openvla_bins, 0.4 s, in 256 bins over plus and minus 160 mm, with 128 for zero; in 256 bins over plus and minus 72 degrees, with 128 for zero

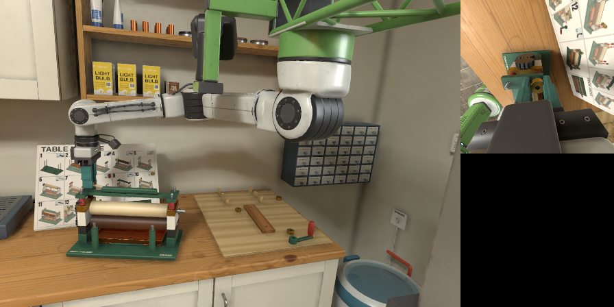R -449 93 921, -6 97 23, -13 -24 96, 24. Base. Camera 1423, 6 -97 -23

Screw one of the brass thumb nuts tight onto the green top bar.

128 128 128 124 205 146 50 128 128 128
